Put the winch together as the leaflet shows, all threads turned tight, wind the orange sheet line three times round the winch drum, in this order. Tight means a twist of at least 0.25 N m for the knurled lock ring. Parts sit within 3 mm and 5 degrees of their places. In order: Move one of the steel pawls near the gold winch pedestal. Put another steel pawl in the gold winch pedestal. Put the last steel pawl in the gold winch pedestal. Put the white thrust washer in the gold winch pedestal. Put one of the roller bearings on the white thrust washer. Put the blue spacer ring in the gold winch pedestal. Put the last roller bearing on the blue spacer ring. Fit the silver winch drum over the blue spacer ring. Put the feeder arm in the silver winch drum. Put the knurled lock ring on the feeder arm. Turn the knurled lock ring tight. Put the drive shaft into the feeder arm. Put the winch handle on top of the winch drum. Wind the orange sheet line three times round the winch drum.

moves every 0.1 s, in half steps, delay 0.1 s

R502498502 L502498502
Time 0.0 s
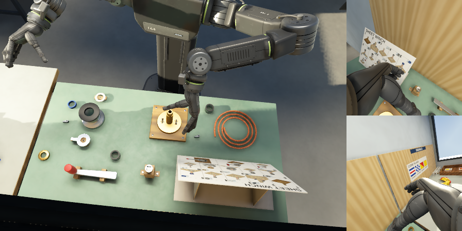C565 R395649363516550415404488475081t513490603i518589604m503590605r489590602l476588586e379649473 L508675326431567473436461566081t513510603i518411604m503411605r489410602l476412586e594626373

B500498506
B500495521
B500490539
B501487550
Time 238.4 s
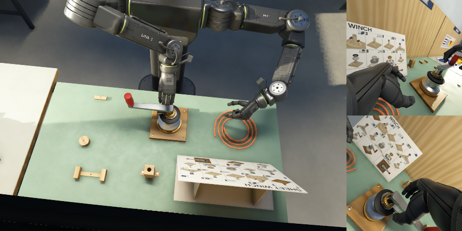C565 R504706366493600501500501400046t513510604i518569605m504569605r489569602l476571592e442623392 L566718356423557529536500593025t513487605i513435606m506463562r492466555l482467550e630676433

hold
hold
R498496502 L498494502
R498486502e502486502 L498486502e500488498
R498472502e502472500 L498472502e500474498
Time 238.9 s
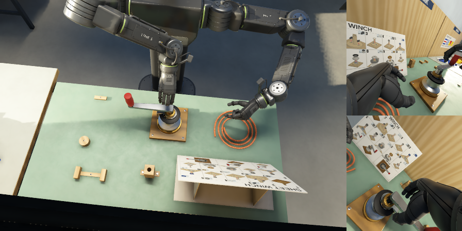C565 R504705365493600501500501400046t513510604i518568605m504569605r489569602l476571592e442622392 L566717356423557529536500593025t513487605i513435606m506463562r492466555l482467550e630676433

R498458502e504456500 L498458504e500456498
R498444504e500448500 L498442504e500448498
R498434504e498442502 L498434502e500444500
R498432502e498442502 L498432502e500444498
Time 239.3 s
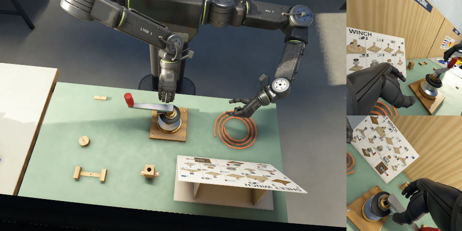C565 R504697366493600501500501400046t513510604i518568605m504569605r489569602l476571592e441614393 L566709356423557529536500593025t513487605i513435606m506463562r492466555l482467550e630669433

R498438502e500442500 L498436502e500444498
R498440502e500444500 L498438502e500442498
R498444502e502446498 L498444502e500444496
R498442502e500444500 L498442502e500442498
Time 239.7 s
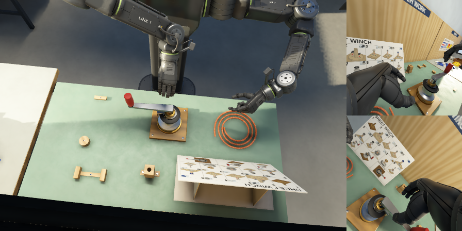C565 R504687365493600501500501400046t513510604i518568605m504569605r489569602l476571592e441604393 L566699356423557529536500593025t513487605i513435606m506463562r492466555l482467550e630659434

R498444502e502446500 L498442502e500444498
R498444502e502446500 L498444502e500446498
R498446502e502448498 L498444504e500446498
R498446502e502448498 L498446502e500446498
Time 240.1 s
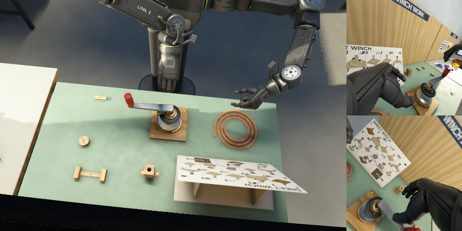C565 R504678365493600501500501400046t513510604i518568605m504569605r489569602l476571592e441595393 L566690356423557529536500593025t513487605i513435606m506463562r492466555l482467550e630650434

R498448504e502448498 L498446502e500446496
R498448504e502448498 L498448502e500446496
R498452504e504450496 L498452502e500446496
R498464502e506458494 L498462504e500452494
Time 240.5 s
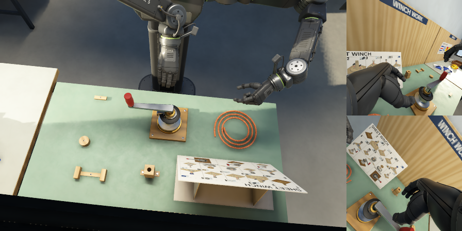C565 R504669365493600501500501400046t513510604i518568605m504569605r489569602l476571592e441587393 L566682356423557529536500593025t513487605i513435606m506463562r492466555l482467550e630641433

hold
hold
R498496502
hold
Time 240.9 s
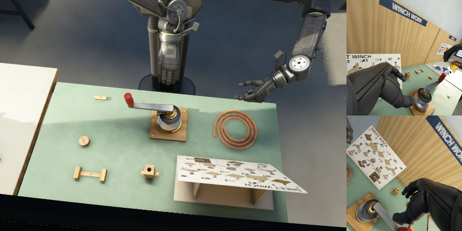C565 R504667365493600501500501400046t513510604i518568605m504569605r489569602l476571592e442584392 L566679356423557529536500593025t513487605i513435606m506463562r492466555l482467550e630638433

hold
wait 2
Rt500499500i500501500
Rt500495501i500506501m500503501r501495499l501499500
Rt500488501i501511501m501510501r501479491l502485498
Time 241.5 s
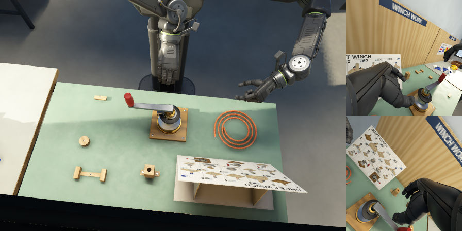C565 R504667365493600501500501400049t513509605i518570606m504570605r489568602l477571592e442583392 L566679356423557529536500593025t513487605i513435606m506463562r492466555l482467550e630638433

Rt500483499i502517499m501516500r502468474l505467487 L498498502
Rt500485498i502515498m502517499r502471462l505465469
Rr502485464l503479463
Rl501493474
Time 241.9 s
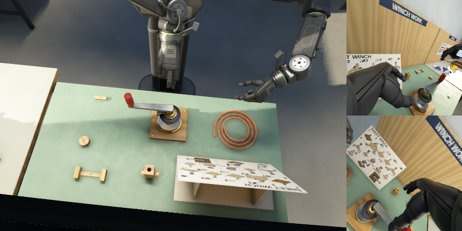C565 R504667365493600501500501400081t513491604i520589604m505588605r492534564l482533564e442583392 L566679356423557529536500593025t513487605i513435606m506463562r492466555l482467550e630638433

Rr500500492
Rr500500498
Rl501500498 Li500499500
Lt500505501i500493501
Lt500514501i500485501
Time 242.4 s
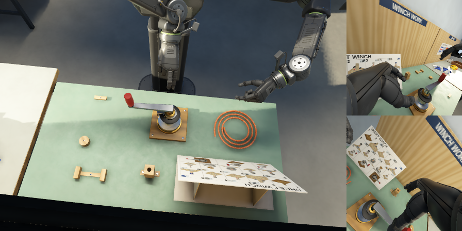C565 R504667365493600501500501400081t513490603i520589604m506589605r492533556l482532552e442583392 L566679356423557529536500593027t513488605i513433606m506463562r492466555l482467550e630638433

Rl500500499 Lt500520499i500481499
Rl500500499 Lt500518498i500484497
hold
Rl500500499
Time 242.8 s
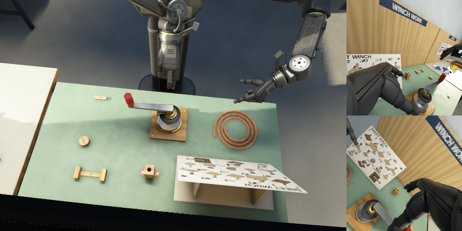C565 R504667365493600501500501400081t513490603i520589604m506589605r492533556l482532551e442583392 L566679356423557529536500593058t513509604i513412604m506463562r492466555l482467550e630638433

hold
Lt500501500
hold
L498500502500502498500
L496502502502502494500
L494504500504500490500
L492508498506500488500
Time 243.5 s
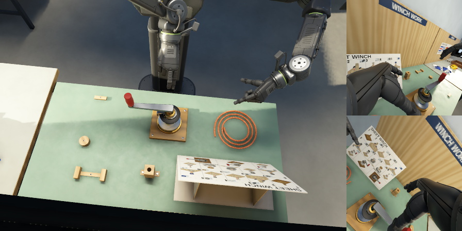C565 R504667365493600501500501400081t513490603i520589604m506589605r492533556l482532551e442583392 L566679356424558530536499593061t513511603i513411604m506463562r492466555l482467550e630637432

L490512496506500484500e500490480
L488516496506500482500e500488476
L482518494506500480500e499488472
L478520490506500478500
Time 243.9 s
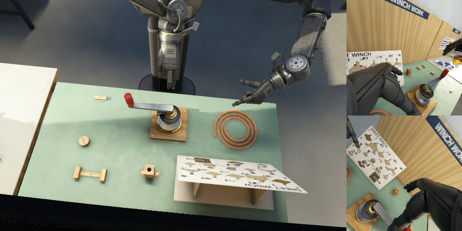C565 R504667365493600501500501400081t513490603i520589604m506589605r492533556l482532551e442583392 L564682355430563532536493593061t513511603i513411604m506463562r492466555l482467550e630636429

L472522487506498478500
L468522485504496478500
L464524483502494482500e491504460
Re498506500 L460522481500492484500e491524466
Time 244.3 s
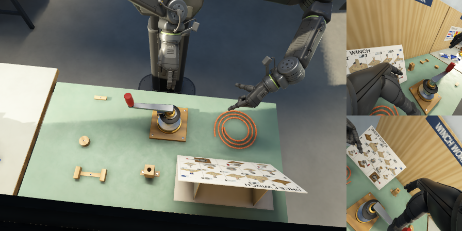C565 R504667365493600501500501400081t513490603i520589604m506589605r492533556l482532551e442583392 L560686352438570534534486593061t513511603i513411604m506463562r492466555l482467550e629635423

L458522479498490488500e489534470
L454520477496484492500e490546474
L453522473494478498500e490558482
L459518473492474502500e490562490
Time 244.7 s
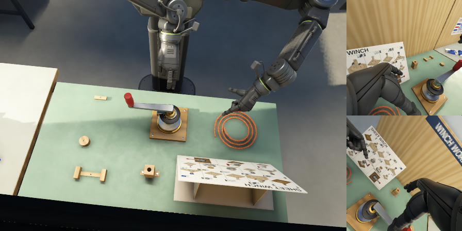C565 R504667365493600501500501400081t513490603i520589604m506589605r492533556l482532551e442584392 L554690349441575530528484595061t513511603i513411604m506463562r492466555l482467550e628641418

L472510475492472506500e492558502
L484506474490468510500e492556510
L498502476490466512500e492558520
L510498478490464512500e495552530
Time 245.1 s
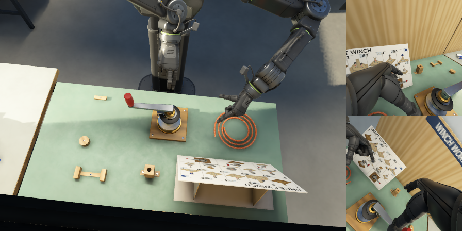C565 R504667365493600501500501400081t513490603i520589604m506589605r492533556l482532551e442583392 L550692343434573517513489599061t513511603i513411604m506463562r492466555l482467550e626650419

L524498480490462512500e497548538
L534496481490462512500e497542542
L542496485490462510500e497538544
L548494489490466508500e497530546
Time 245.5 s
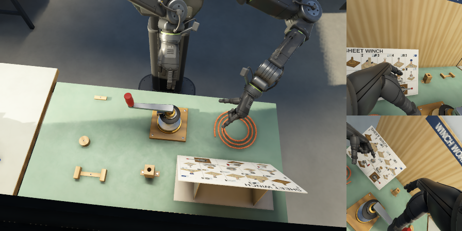C565 R504667365493600501500501400081t513490603i520589604m506589605r492533556l482532551e442583392 L553692339427569499493494600061t513511603i513411604m506463562r492466555l482467550e626657426

L550494491492468506500e499524544
L548494495492472506500e499518540
L542494497494476504500e499514534
L534494499494480502500e501508530
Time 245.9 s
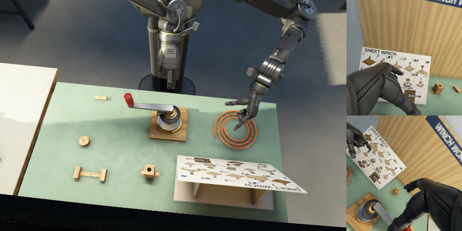C565 R504667365493600501500501400081t513490603i520589604m506589605r492533556l482532551e442584392 L562691337426565482475498597061t513511603i513411604m506463562r492466555l482467550e626660433

L524496502496486500500
L514496502498492500500
hold
hold
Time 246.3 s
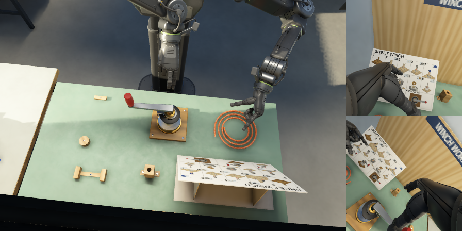C565 R504667365493600501500501400081t513490603i520589604m506589605r492533556l482532551e442583392 L566690336427564475468500595061t513511603i513411604m506463562r492466555l482467550e626660436

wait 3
L498498504
hold
L496498504
L496498504
hold
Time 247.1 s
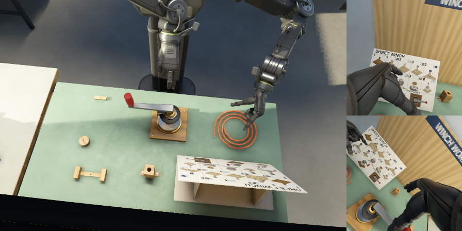C565 R504667365493600501500501400081t513490603i520589604m506589605r492533556l482532551e442583392 L566690336427564475468500595061t513511603i513411604m506463562r492466555l482467550e626661436

hold
L496516512502492496500t500497501i500502500
L494536522504482494500t500492501i500507502
L491562534508472490500t500489497i500511496
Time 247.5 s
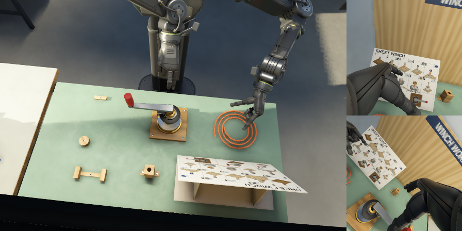C565 R504667365493600501500501400081t513490603i520589604m506589605r492533556l482532551e442583392 L566693337429566474464499593056t513508604i513414604m506463562r492466555l482467550e624664438

L487580542512462488500t500488491i500515489
L485592548514458486500t500489487i500512486
L485596550516454484500t500489489i500509490
L485598550516454482500t501488494i501510497
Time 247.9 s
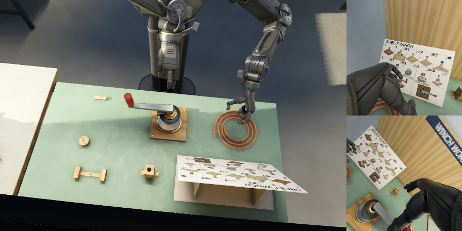C565 R504667365493600501500501400081t513490603i520589604m506589605r492533556l482532551e442583392 L564707344441573464445496583032t513492593i513431592m506463562r492466555l482467550e613682446

L485600550516454482500t501489497i502511499e405586546
L483600550516454484500t501490499i501511500e401574544
L483600550516454484500t501491500i501505500e399566540
L483602550516454484500t500496500i500501500e395560536
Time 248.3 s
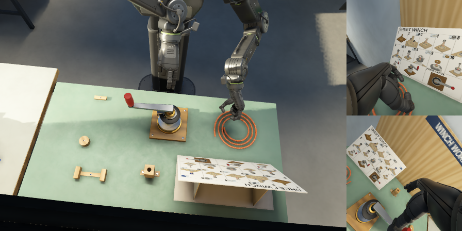C565 R504667365493600501500501400081t513490603i520589604m506589605r492533556l482532551e442583392 L563724352459581458425496566014t514479591i514443592m506463562r492466555l482467550e597695454

L483602550516456482500t499503500i500502499r500500499l501500499e395552532
L483604546516458484500t499504500i500502500r499500500l501500500e400542526
L485604542514462486500t500499500e410532518
L489588530510472490500t501496500
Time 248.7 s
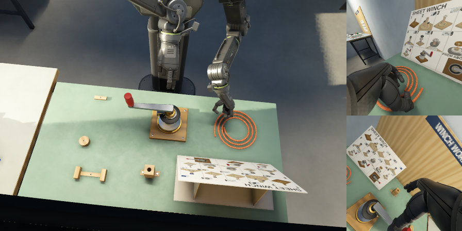C565 R504667365493600501500501400081t513490603i520589604m506589605r492533556l482532551e442583392 L561741359477587457411498545014t513480591i514445592m506463562r491467555l482467550e581703459

L494566520
L496542510t501498499i501503499
L498526506502498498500t500499500i500501500
Lt500499499i500502499
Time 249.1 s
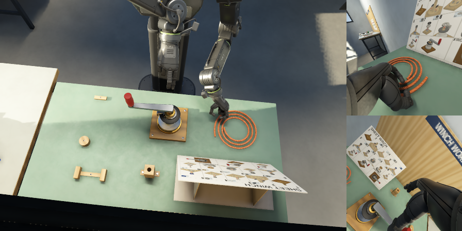C565 R504667365493600501500501400081t513490603i520589604m506589605r492533556l482532551e442583392 L561750362482589458408500539009t514476590i515446591m506463562r491467555l482467550e575704459

L500504502t500499500i500499500
hold
hold
Lt500501500
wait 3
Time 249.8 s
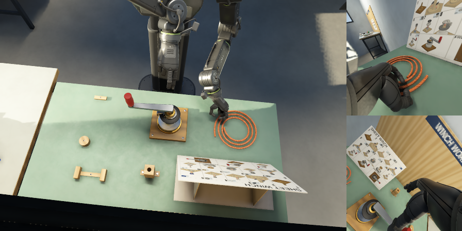C565 R504667365493600501500501400081t513490603i520589604m506589605r492533556l482532551e442583392 L561751361482589458408500539009t514476590i515445591m506463562r491467555l482467550e575705459

hold
hold
L500498500
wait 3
L496514494
L494530486
L494544482
L494548484
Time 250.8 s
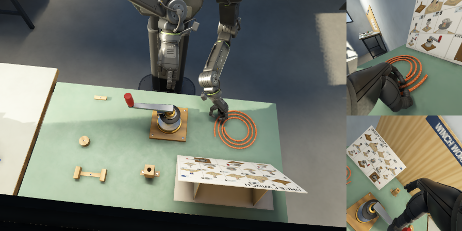C565 R504667365493600501500501400081t513490603i520589604m506589605r492533556l482532551e442583392 L561754360482589458408500539009t514476590i515445591m506463562r491467555l482467550e574706457

L496542492e492506482
L496532498e496504488
L498518502
Li499499501
